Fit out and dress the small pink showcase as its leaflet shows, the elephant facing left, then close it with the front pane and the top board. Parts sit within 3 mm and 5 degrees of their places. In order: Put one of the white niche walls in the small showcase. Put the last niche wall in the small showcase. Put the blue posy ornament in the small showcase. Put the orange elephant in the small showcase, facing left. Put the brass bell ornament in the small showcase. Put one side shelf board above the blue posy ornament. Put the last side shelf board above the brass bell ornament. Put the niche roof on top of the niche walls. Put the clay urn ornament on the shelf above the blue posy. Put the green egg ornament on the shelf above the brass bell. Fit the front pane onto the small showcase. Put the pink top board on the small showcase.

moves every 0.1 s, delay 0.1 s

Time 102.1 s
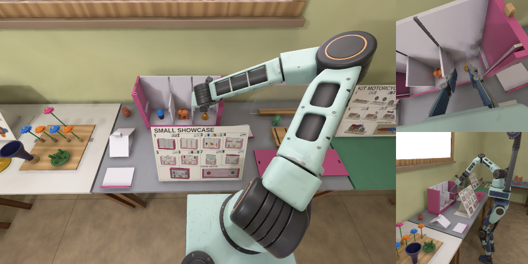C556 R503646393499580560600500502032e578547328

R480458475499485499500e503468472
R474461474499485498500e498471477
R467468474499487499500
R460475474499487500500
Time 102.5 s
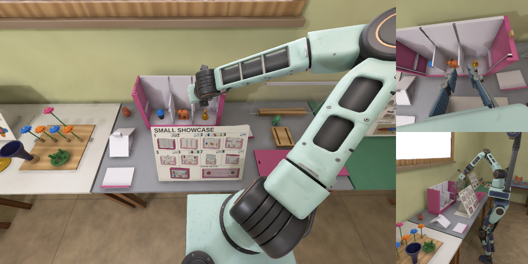C556 R495627382486580558597498525032e580532316

R454484475500487500500
R452491477500487500500e479497513
R450496478499486500500e477502518
R450500478500486500500e475503519
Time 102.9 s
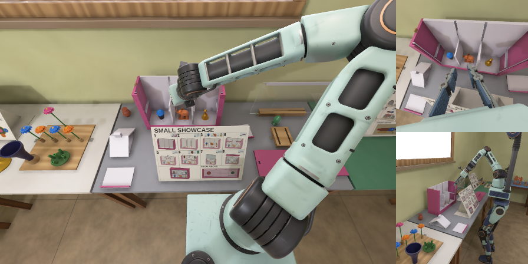C556 R476619370476581554590498544032e572527317

R451504477501485500500e472505520
R451508476501485500500e471507520
R453511475501485500500e469509520
R454515474501484500500e468512520
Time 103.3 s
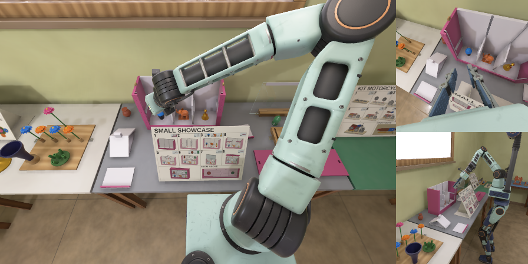C556 R454621360465580548578496562032e559529326

R456518473501484500500e468515520
R459522472501485500500e467517520
R463525470501485500500e468520519
R466528469501485500500e469523518
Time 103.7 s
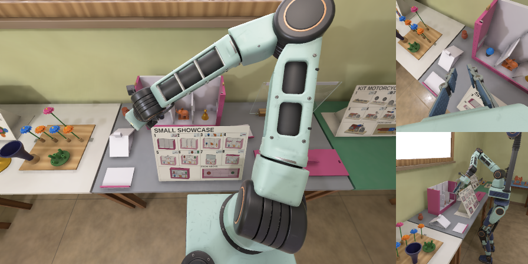C556 R435629348456580540562494578032e544535335

R470531468501485501500e471526516
R473533467500486501500e473529515
R475535466500486501500e474533515
R477536466500486501500
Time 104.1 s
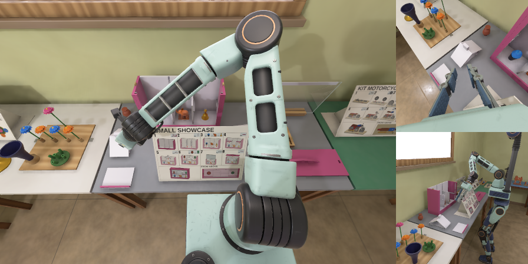C556 R421642334448580531543493590032e530546342

R481537466499486502500
R482538466498486502500
R484538467498487502500
R485538467498487502500
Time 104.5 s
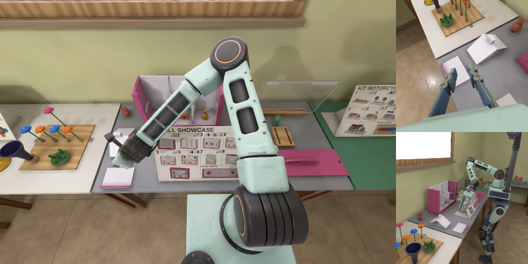C556 R412659319441579518523495597032e519561347

R487538468497487503500
R490533474497488502500
R493525482498490502500
R495516489499493501500
